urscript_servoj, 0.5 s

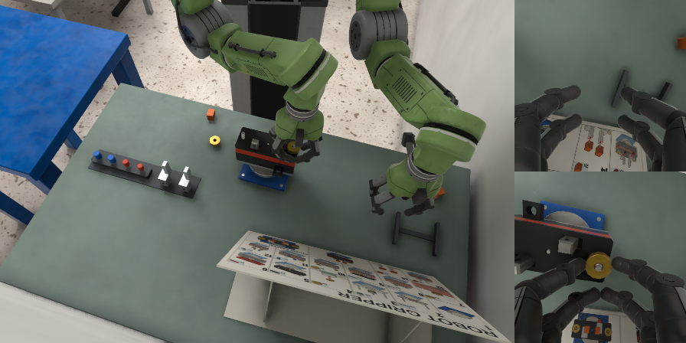R joints -43 -6 29 94 111 158 67, 348 55 929, 0 0 -100, 3 100 0, 27, tips 18 -22 147, 18 20 147, -18 7 143, -18 -8 143. L joints 10 -12 42 80 125 141 25, 455 264 910, 0 0 -100, 0 100 0, 42, tips 18 29 146, 18 -29 147, -18 -29 146, -18 29 146. Torso joints 800. Base. Camera 770 -7 1603, -48 -2 -88, -4 100 -1
servoj([-0.7559, -0.1130, 0.4985, 1.6467, 1.9422, 2.7575, 1.1614]) # right
rq_move(201) # right
set_thumb([0.018, -0.022, 0.147]) # right
set_index([0.018, 0.020, 0.147]) # right
set_middle([-0.018, 0.007, 0.143]) # right
set_ring([-0.018, -0.008, 0.143]) # right
servoj([0.1749, -0.2111, 0.7272, 1.3990, 2.1857, 2.4649, 0.4373]) # left
rq_move(170) # left
set_thumb([0.018, 0.029, 0.146]) # left
set_index([0.018, -0.029, 0.147]) # left
set_middle([-0.018, -0.029, 0.146]) # left
set_ring([-0.018, 0.029, 0.146]) # left
set_torso([0.800])
set_base([0.000, 0.000, 0.0000])

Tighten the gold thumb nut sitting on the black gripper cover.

servoj([-0.8080, -0.2092, 0.7023, 1.4897, 2.0672, 2.6097, 0.1632]) # right
rq_move(180) # right
set_thumb([0.018, -0.026, 0.147]) # right
set_index([0.018, 0.025, 0.147]) # right
set_middle([-0.018, 0.024, 0.147]) # right
set_ring([-0.018, -0.024, 0.146]) # right
servoj([0.1747, -0.2102, 0.7268, 1.3984, 2.1859, 2.4646, 0.4377]) # left
set_index([0.018, -0.029, 0.146]) # left
set_base([0.000, 0.000, -0.0001])
